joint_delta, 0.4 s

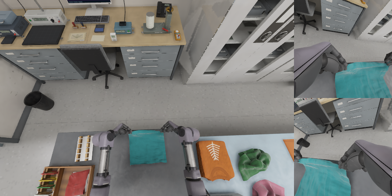R joints -14 -1 101 37 -68 17, 342 -115 882, -26 73 -63, 91 -2 -41, 0, tips 14 40 125, 21 49 125, 5 48 125, -12 43 56, -28 40 51. L joints -15 -2 102 36 -66 19, 339 115 882, -22 -75 -62, -91 -7 41, 0, tips 14 -42 125, 21 -49 125, 5 -49 126, -12 -43 55, -28 -40 51. Torso joints 641. Base. Camera 220 -2 1731, 41 -1 -91, -3 -100 0

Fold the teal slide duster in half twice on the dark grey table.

R436496570504545458501t504524490i499489495m500490494r500500500l500500500 L437486565497547450501t504477490i499510496m500512493r500501501l500500500 B500500500
